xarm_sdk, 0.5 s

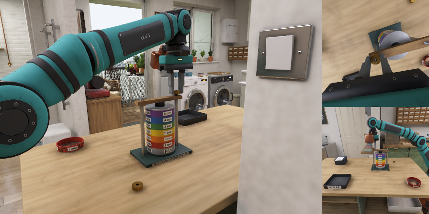R 948 -43 225, 0 0 -100, -90 44 0, 27. Base. Camera 324 -435 342, 78 58 -23, 59 -81 -2
arm.set_servo_cartesian([947.7, -43.4, 225.0, 179.8, -0.1, -116.2])
arm.set_gripper_position(207)
base.move(0.0, 0.0, 0.0)

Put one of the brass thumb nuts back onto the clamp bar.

arm.set_servo_cartesian([948.4, -42.9, 223.6, 179.8, -0.2, -185.6])
arm.set_gripper_position(0)
base.move(0.1, 0.0, 0.0)
